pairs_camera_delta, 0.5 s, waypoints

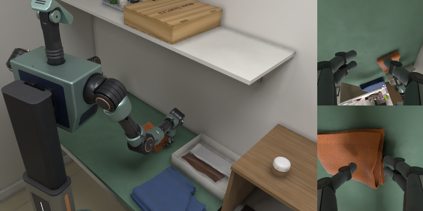R 25 197 1785, -30 59 75, 64 70 -31, 50, tips 0 -34 146, 12 33 147, -12 33 147. L -321 -52 1935, 35 91 23, 91 -39 14, 51, tips 0 34 145, 12 -33 147, -12 -34 147. Base. Camera 1243, 4 -81 -58

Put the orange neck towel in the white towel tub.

R: position x=+6 y=+10 z=+21 rotation rx=-5.3 ry=+3.2 rz=-4.7 grip=+1 thumb thumb_x=+0 thumb_y=-1 thumb_z=+0 index index_x=+0 index_y=+0 index_z=+0 middle middle_x=+0 middle_y=+0 middle_z=+0 | L: position x=+0 y=+0 z=+0 grip=+1 thumb thumb_x=+0 thumb_y=+0 thumb_z=+0 index index_x=+0 index_y=+0 index_z=+0 middle middle_x=+0 middle_y=+0 middle_z=+0 | base forward=+0 left=+0 turn_left=+0.0
